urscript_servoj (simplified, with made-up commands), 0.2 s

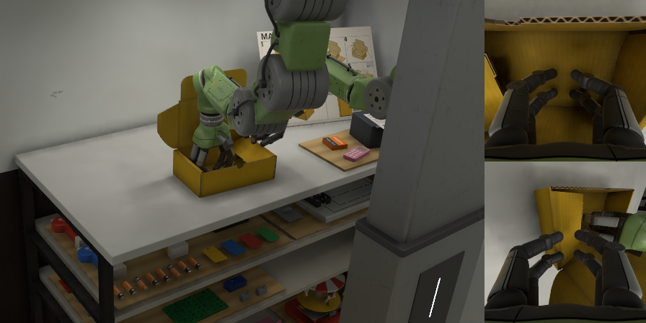R joints 5 -7 35 67 71 -114 -50, 487 -96 85, 7 54 -84, 7 83 55, 16, tips 19 -10 141, 18 22 146, -18 22 147, -18 -11 142. L joints -18 2 36 48 36 -101 -47, 496 39 16, 1 -9 -100, 11 99 -9, 19, tips 19 15 143, 18 -20 146, -18 -20 147, -18 15 144. Torso joints 814. Base. Camera -706 965 826, 68 -58 -45, -62 -78 8
right: servoj([0.0885, -0.1280, 0.6126, 1.1728, 1.2367, -1.9900, -0.8641])
right: rq_move(223)
right: set_thumb([0.019, -0.010, 0.141])
right: set_index([0.018, 0.022, 0.146])
right: set_middle([-0.018, 0.022, 0.147])
right: set_ring([-0.018, -0.011, 0.142])
left: servoj([-0.3146, 0.0361, 0.6269, 0.8331, 0.6296, -1.7620, -0.8284])
left: rq_move(216)
left: set_thumb([0.019, 0.015, 0.143])
left: set_index([0.018, -0.020, 0.146])
left: set_middle([-0.018, -0.020, 0.147])
left: set_ring([-0.018, 0.015, 0.144])
set_torso([0.814])
set_base([0.000, 0.000, 0.0000])

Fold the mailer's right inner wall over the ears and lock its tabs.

right: servoj([-0.0013, -0.0912, 0.5703, 1.1450, 1.0586, -1.9259, -0.8376])
right: rq_move(164)
right: set_thumb([0.018, -0.040, 0.150])
right: set_middle([-0.018, 0.021, 0.146])
right: set_ring([-0.018, -0.035, 0.150])
left: servoj([-0.3073, 0.0553, 0.5960, 0.8087, 0.6280, -1.7313, -0.8438])
left: rq_move(204)
left: set_thumb([0.019, 0.021, 0.146])
left: set_ring([-0.018, 0.021, 0.146])
set_torso([0.811])
set_base([0.000, 0.000, -0.0004])
